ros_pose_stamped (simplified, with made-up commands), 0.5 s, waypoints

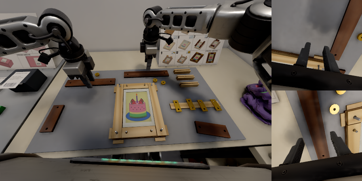R 541 -48 91, 0 0 -100, -100 -9 0, 62. L 374 210 113, 0 0 -100, 100 9 0, 30. Base. Head 2 53. Camera 114 3 407, 60 2 -80, 4 -100 0
right_pose: {position: {x: 0.5405, y: -0.0476, z: 0.0910}, orientation: {x: -0.737, y: 0.676, z: 0.000, w: 0.001}}
right_gripper: {position: 0.0621}
left_pose: {position: {x: 0.3737, y: 0.2104, z: 0.1132}, orientation: {x: -0.673, y: -0.740, z: 0.000, w: 0.002}}
left_gripper: {position: 0.0301}
base: {forward: 0.0000, left: 0.0000, turn_left: 0.000}
head: {pan: 0.036, tilt: 0.925}

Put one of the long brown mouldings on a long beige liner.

right_pose: {position: {x: 0.5410, y: -0.0476, z: 0.0227}, orientation: {x: -0.740, y: 0.673, z: 0.000, w: 0.002}}
left_pose: {position: {x: 0.3738, y: 0.2102, z: 0.1131}, orientation: {x: -0.673, y: -0.740, z: 0.000, w: 0.002}}
head: {pan: 0.035, tilt: 0.923}
